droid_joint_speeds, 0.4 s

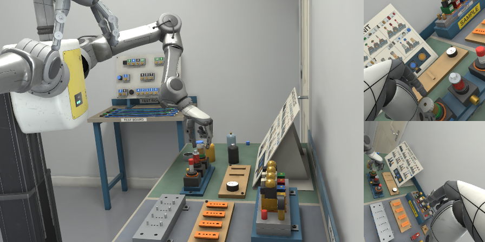R joints 156 134 -97 120 -65 107 -172, 264 -423 522, 0 0 -100, 94 34 0, 104, tips 9 -10 133, 25 112 135, 7 113 135, -11 113 131. L joints 98 47 -129 128 12 -46 117, 525 57 112, -1 -1 -100, -88 48 1, 20, tips 14 -25 134, 16 -77 136, 7 -47 80, -11 -43 71. Torso joints 810. Base. Camera 464 -1282 535, 0 97 -24, 100 -2 -8

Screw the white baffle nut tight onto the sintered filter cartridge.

[0.00, 0.00, 0.00, 0.00, 0.00, 0.00, 0.00, 0.00, 0.000, 0.000, 0.000, 0.000, 0.000, 0.000, 0.000, 0.000, 0.000, 0.000, 0.000, 0.000, -0.09, -0.41, 0.45, 0.08, 1.17, -1.30, 1.14, 0.81, 0.000, 0.000, 0.000, 0.000, 0.000, 0.000, 0.000, 0.000, 0.000, 0.000, 0.000, 0.000, 0.001, 0.000, 0.000, 0.000]
